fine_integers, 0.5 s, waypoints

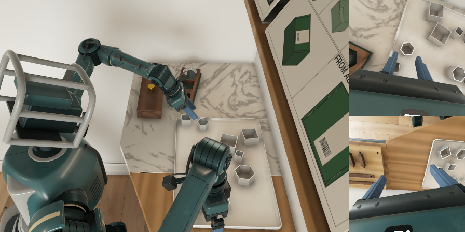R 370 -300 247, 0 0 -100, 0 100 0, 110. L 524 255 88, 57 -12 -81, -21 -98 -1, 44. Base. Camera 162 -763 986, 21 73 -65, 96 -27 0
37015,-30027,24725,1,31411,2,11000,52417,25484,8780,29221,-3137,9387,4421,0,0,0

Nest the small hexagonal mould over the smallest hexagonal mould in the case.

37011,-30043,24689,8,31414,13,11000,51342,5953,8678,28030,-7254,8146,4421,1,-2,0
